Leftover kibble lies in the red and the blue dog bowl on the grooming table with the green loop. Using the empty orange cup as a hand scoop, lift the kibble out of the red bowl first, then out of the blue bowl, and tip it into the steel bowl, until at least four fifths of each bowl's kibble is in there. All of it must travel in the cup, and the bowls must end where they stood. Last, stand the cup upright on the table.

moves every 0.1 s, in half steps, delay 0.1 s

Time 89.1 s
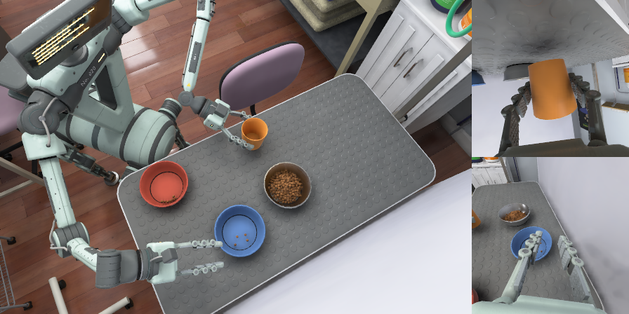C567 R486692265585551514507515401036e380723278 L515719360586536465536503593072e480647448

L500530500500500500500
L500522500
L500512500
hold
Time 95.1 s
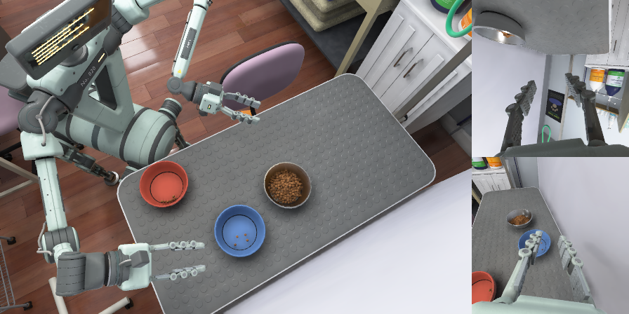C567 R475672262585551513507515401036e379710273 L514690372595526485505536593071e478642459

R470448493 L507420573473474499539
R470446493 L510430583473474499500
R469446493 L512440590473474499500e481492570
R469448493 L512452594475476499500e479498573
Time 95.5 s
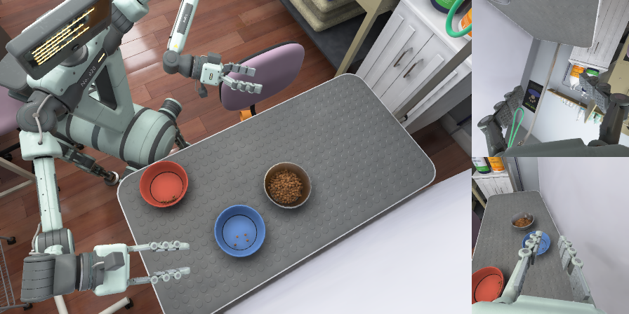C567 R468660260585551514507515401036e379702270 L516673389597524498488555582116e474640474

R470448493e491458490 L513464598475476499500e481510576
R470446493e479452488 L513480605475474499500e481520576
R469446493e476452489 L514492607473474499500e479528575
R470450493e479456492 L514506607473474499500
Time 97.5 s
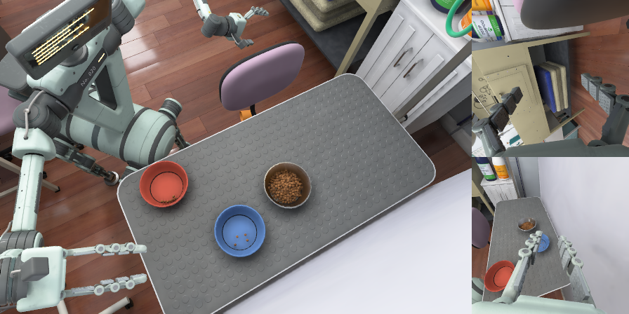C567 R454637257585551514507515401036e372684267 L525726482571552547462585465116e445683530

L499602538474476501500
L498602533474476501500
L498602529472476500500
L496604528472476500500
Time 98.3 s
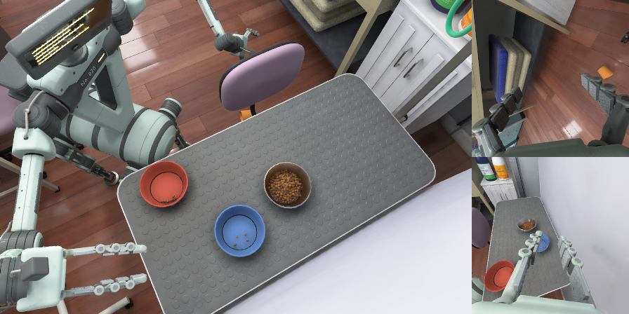C567 R454637257585551514507515401036e372684267 L524773496553571546484561423116e448688528

L494606517472476500500
L494606515472476500500e527516480
L493606512472476500500e530520475
L492606510472476500500e529526474
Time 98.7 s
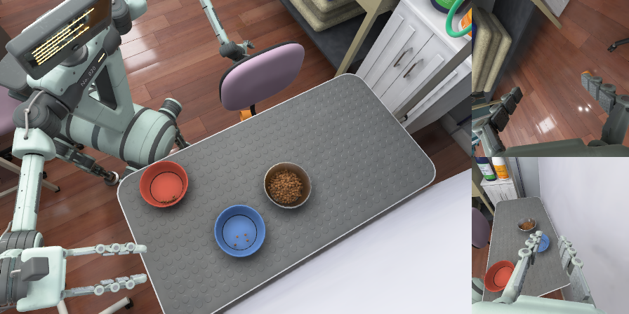C567 R454637257585551514507515401036e372684267 L522797499545580539501543410116e455692523

L491606507472478500500e527532474
L492604505472478500500
L493596506475478499500
L495558502485486501500
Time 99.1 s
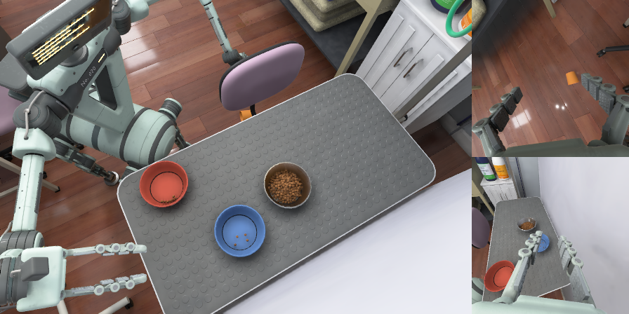C567 R454637257585551514507515401036e372684267 L521821501539587529518524405116e460700517

L498518499
hold
hold
R502500501 L496540501487490500500
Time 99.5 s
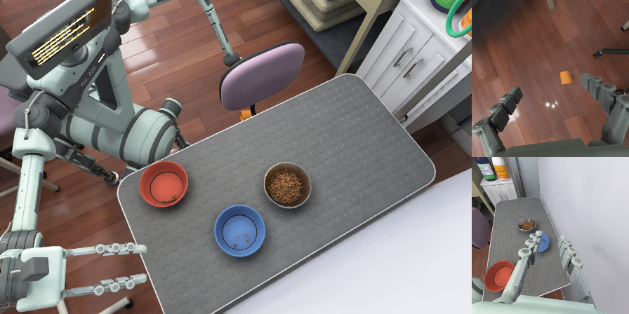C567 R454637257585551514507515401036e372684267 L520826501538589527521520404116e461701516

L493578502477478500500
L492584504474476501500
L494566500475478499500e506538477
L496536501484486498500
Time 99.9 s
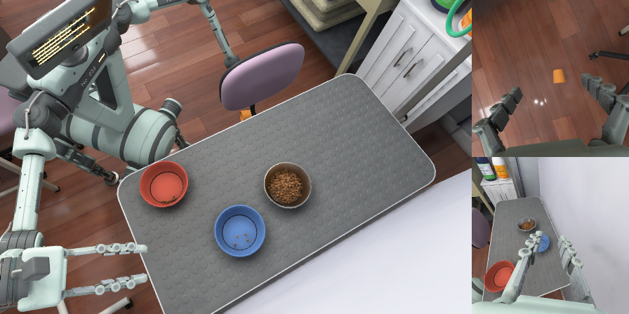C567 R455637257585551514507515401036e372684267 L519841502534592517536504407116e462711511

hold
hold
hold
R500502500 L500500500
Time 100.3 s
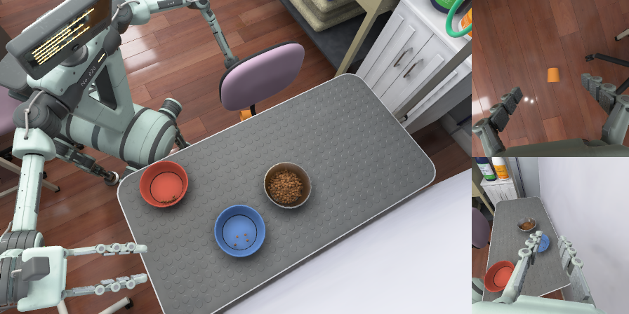C567 R454637257585551514507515401036e372684267 L519844502534593514539499408116e462712510

R500506500 L500504500
R500512500e500512500 L500512500e501514498
R500522500e502522501 L500522500e500524500
R502532501e502532501 L500532500e500532500
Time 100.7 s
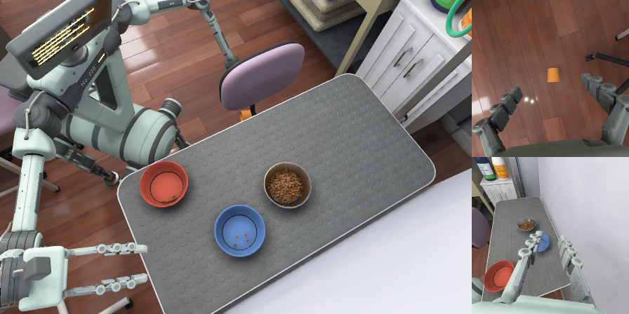C567 R454639257585551513507515401036e372686267 L519846502534593514539500408116e462714510

R500538500e498536499 L500538500e501538498
R500544500e494542500 L500544500e502544494
R500542500e496540501 L500540500e501540496
R500536500e498536499 L500536500e500536500
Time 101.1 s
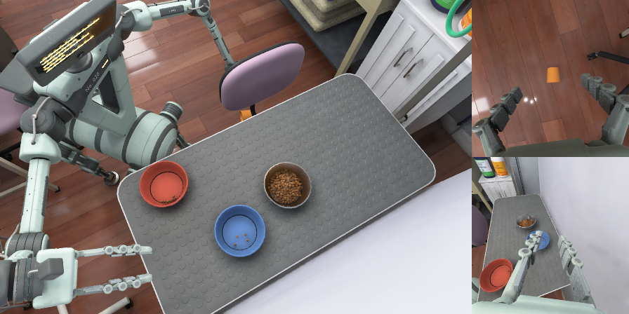C567 R454648257585551513507515401036e371695267 L519855501534593514539500408116e463723509

R499534502e500534500 L500536500e499536502
R500540500e500540500 L500540500e500540500
R500540500e502540501 L500538500e500538500
R500536500e502536501 L500534500e499536502
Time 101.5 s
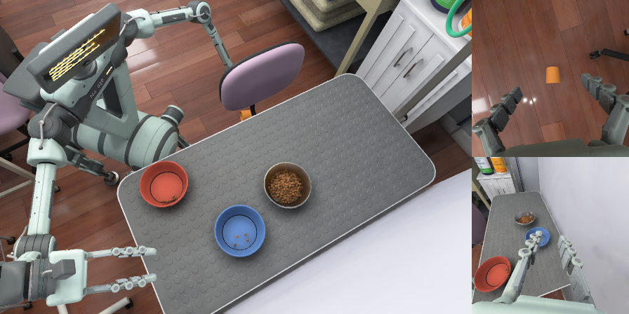C567 R454656257585551513507515401036e371702267 L519862501534593514539500408116e463730509

R500536500e500536500 L500536500e500536500
R500538500e498538499 L500538500e501538498
R500534500e500534500 L500534500e500534500
R500532500e500534500 L500534500e499534502
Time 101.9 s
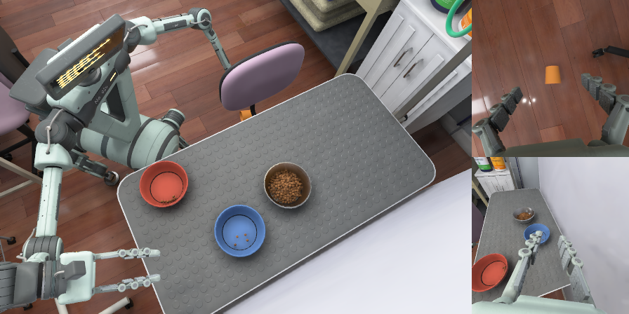C567 R454665257585551513507515401036e371712267 L519872501534593514539500408116e463740509

R500536500e502536501 L500536500e499536502
R500540500e500540500 L500540500e500540500
R500538500e500540500 L499538502e500538500
R500538500e500538500 L498538499e500538500
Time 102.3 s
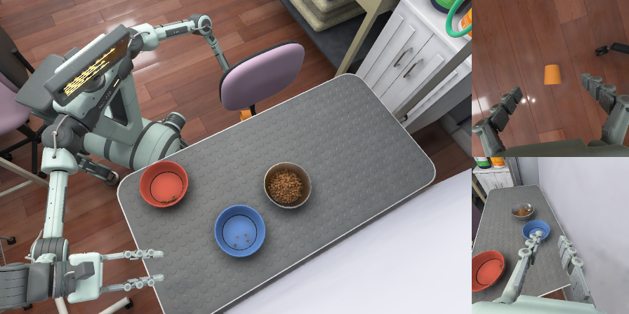C567 R454673257585551513507515401036e371720267 L519880501534593514539500408116e463748509

R502536501e500536500 L500536500e500536500
R500536500e500536500 L500536500e500536500
R500534500e502536501 L500534500e499534502
R500538500e500538500 L500536500e500536500
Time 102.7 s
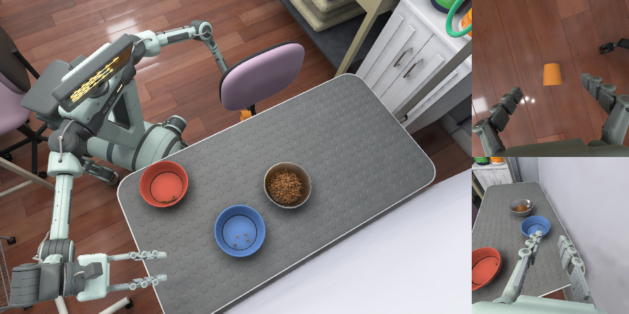C567 R454680257585551513507515401036e371726267 L519887502534593514539500408116e463755509

R500536500e500536500 L500536500e500536500
R500534500e500536500 L500536500e500536500
R500536500e502536501 L500536500e499536502
R500540500e500540500 L500538500e500538500
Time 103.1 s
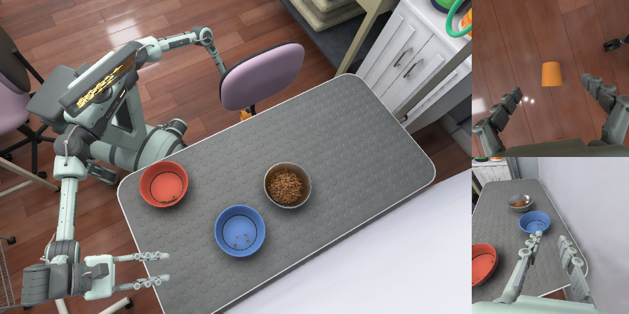C567 R454690257585551513507515401036e371737267 L519896501534593514539500408116e463765509

R500538500e500538500 L500538500e500538500
R500538500e500538500 L500538500e500538500
R500538500e500538500 L500538500e500538500
R500532500e502534501 L500532500e499534502
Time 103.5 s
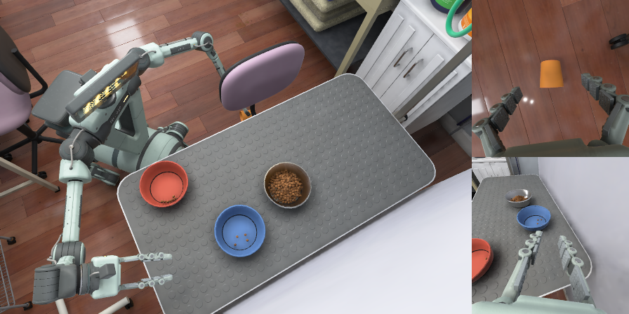C567 R454698257585551514507515401036e371745267 L519905501534593514539500408116e463773509

R500524500e506526500 L500524500e500526506
R500516500e508518501 L500516500e500518506
Le499508502
hold
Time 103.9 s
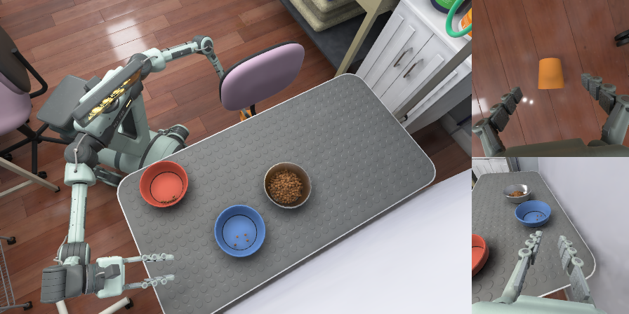C567 R455703257585551514507515401036e373749267 L519909502534593514539500408116e462777510

hold
hold
hold
L503530503502506494500
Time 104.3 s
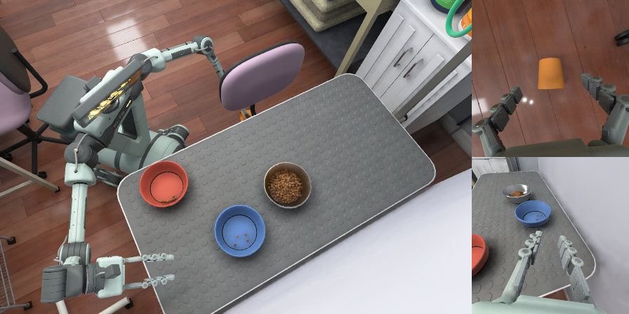C567 R454703257585551514507515401036e372749267 L519909501534593514539500408116e462777510

L504558508503510491500
L505570508504512489500
L512566509505512487500
L514562509504512489500
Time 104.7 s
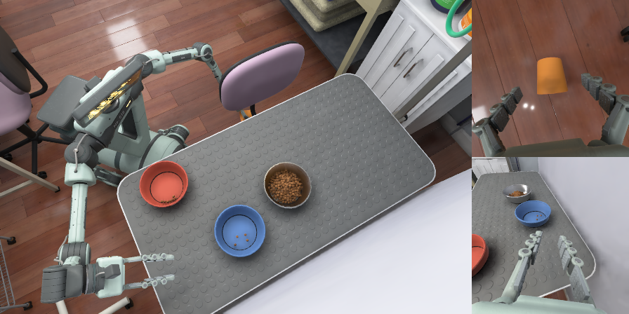C567 R454703257585551514507515401036e372749267 L520921503542590514532500405116e459792504

L516554508503510491460
L516544508502506494460
L513536505501502496460
L509520503
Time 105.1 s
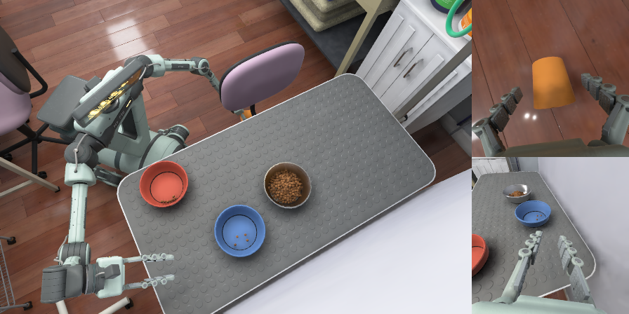C567 R454703257585551514507515401036e372749267 L524933505547587513526500404116e455805495

hold
L502500501502500501460
L500500500500500500468
hold
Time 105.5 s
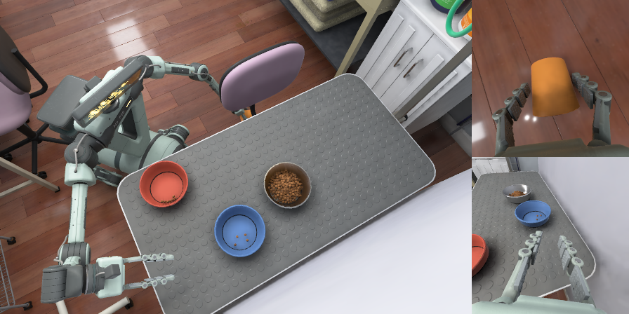C567 R454703257585551514507515401036e372749267 L525934505548587513526500404081e455806493

hold
hold
hold
hold
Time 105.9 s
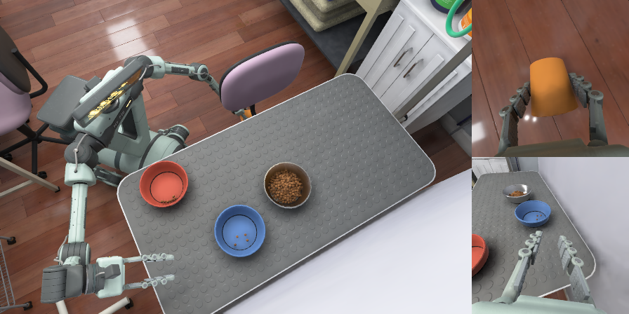C567 R454703257585551514507515401036e372749267 L525934505548587513526500404076e455806493

R500498500 L501498498
R500492500e500492500 L501492498e507488498
R500482500e500482500 L500480500e508478496
R499472502e500472500 L499470502e503470497
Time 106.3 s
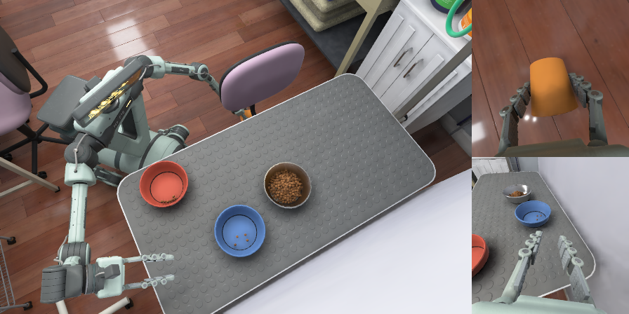C567 R455702257585551514507515401036e372747267 L525933505548587513526500404076e456803494

R499464502e498464499 L500464500e501464498
R500458500e502458501 L501458498e501456504
R499448497e508452501 L500448500e503446514
R500450500e506452500 L499450502e502448511
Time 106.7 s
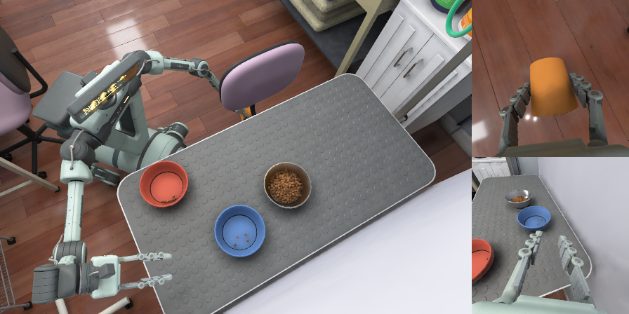C567 R454693258585551514507515401036e373738267 L525924505548587513526500404076e456793495

R502458501e500458500 L499458502e499458502
R500464500e498462499 L500462500e499462497
R500462500e498462499 L500460500e500460500
R500458500e500460500 L500458500e499458502
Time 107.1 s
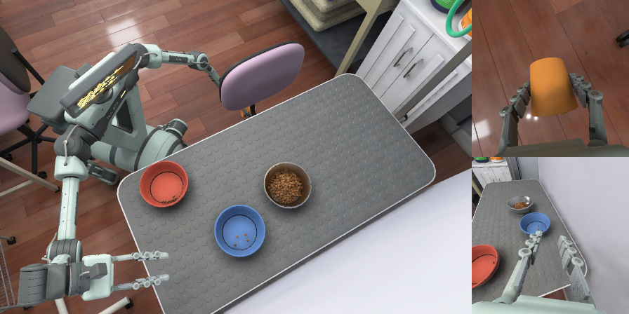C567 R454683257585551514507515401036e373728267 L525914505548587513526500404076e456784495

R500460500e500460500 L500462500e499462497
R500460500e500460500 L500460500e501460498
R500460500e500460500 L500458500e499458502
R500460500e498460499 L500460500e500460500
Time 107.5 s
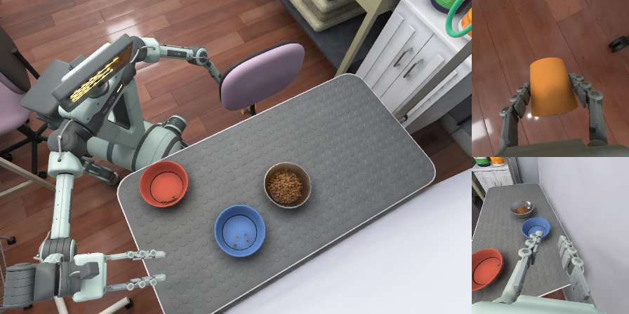C567 R454675257585551514507515401036e373721267 L525906505548587513526500404076e456777495

R500464500e498462499 L500464500e499464497
R500462500e500462500 L500462500e500462500
R500462500e500462500 L500462500e500462500
R500460500e500462500 L500460500e500462500
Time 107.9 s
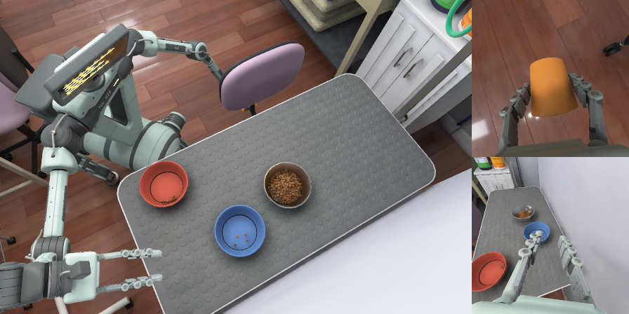C567 R454666258585551514507515401036e373713267 L525897505548587513526500404076e456768495

R500460500e500460500 L500460500e501460498
R500458500e500460500 L500458500e500458500
R500460500e500460500 L500458500e500458500
R500458500e500458500 L500458500e500458500
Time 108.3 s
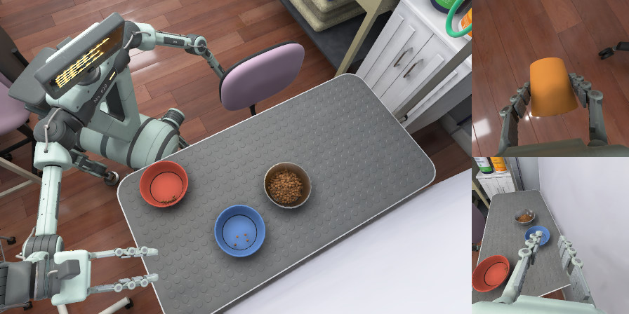C567 R454656257585551514507515401036e373701267 L525887505548587513526500404076e456757495

R500460500e498460499 L500460500e500460500
R500462500e498462499 L500462500e501462498
R500464500e498464499 L500464500e498466495
R500470500e492468499 L501470498e497474486
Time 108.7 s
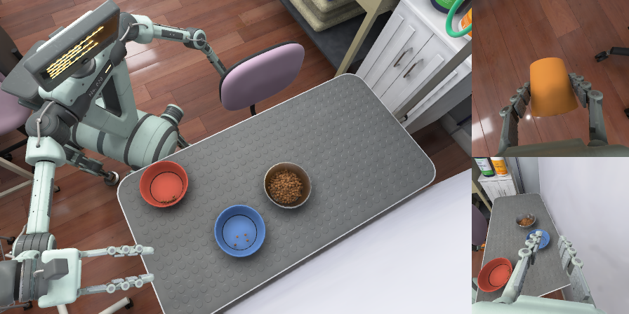C567 R454647258585551514507515401036e373692267 L525878505548587513526500404076e456748495

R500480500e492478499 L499480497e497482486
R500490500 L500490500e498490495
Le499496502
L500498500
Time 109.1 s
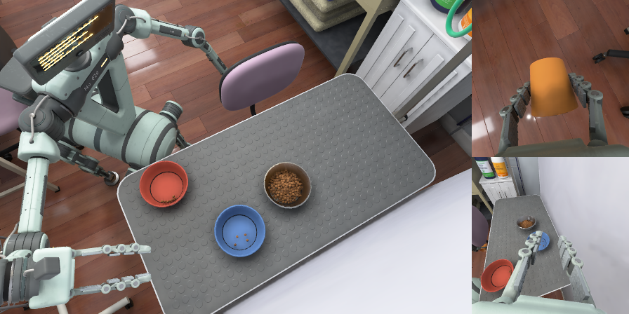C567 R454643258585551513507515401036e372690267 L525874505548587513526500404076e456746493

hold
hold
hold
L502470501511508500500
